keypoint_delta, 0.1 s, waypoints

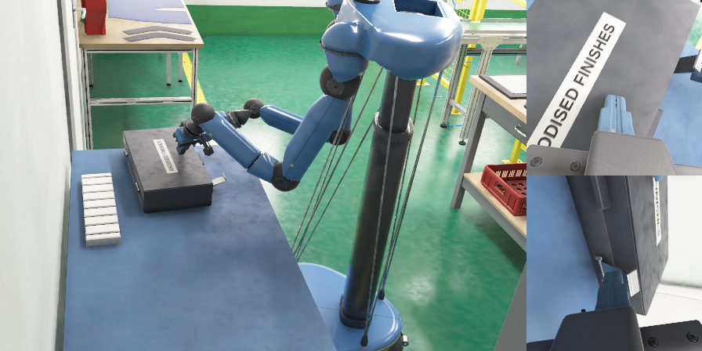R -144 1030 2014, -82 50 -28, -48 -86 -16, 0. L -200 998 1872, -34 82 46, 80 0 60, 0. Base. Camera 1102, 4 50 87, 100 -8 0

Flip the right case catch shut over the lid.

R492499498499499500499499500 L500504501504501502496501496 B500500500
